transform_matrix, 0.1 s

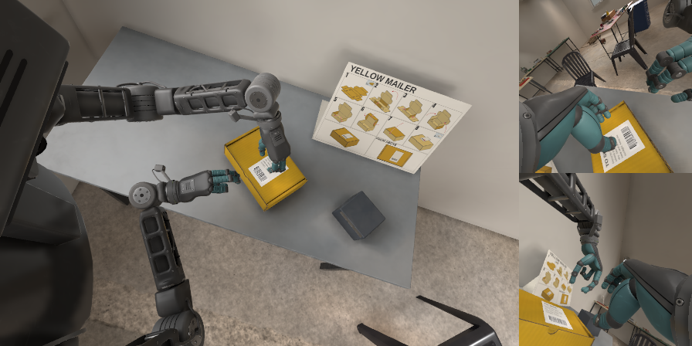R 418 47 171, 85 -20 -49, 47 -13 87, 50, tips 15 14 124, 24 79 125, 6 79 125, -10 41 66. L 547 70 176, -1 3 -100, -20 98 3, 37, tips 15 -21 124, 24 -73 126, 7 -73 126, -10 -40 66. Base. Camera 310 -165 913, 25 26 -93, 91 -38 14
right matrix: 0.239 0.473 0.848 0.418 0.971 -0.133 -0.200 0.047 0.018 0.871 -0.491 0.171; gripper: 0.050; thumb: 0.015 0.014 0.124; index: 0.024 0.079 0.125; middle: 0.006 0.079 0.125; ring: -0.010 0.041 0.066
left matrix: -0.979 -0.202 -0.009 0.547 -0.203 0.979 0.029 0.070 0.003 0.030 -1.000 0.176; gripper: 0.037; thumb: 0.015 -0.021 0.124; index: 0.024 -0.073 0.126; middle: 0.007 -0.073 0.126; ring: -0.010 -0.040 0.066
base: 0.000 0.000 0.000

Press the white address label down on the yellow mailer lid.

done
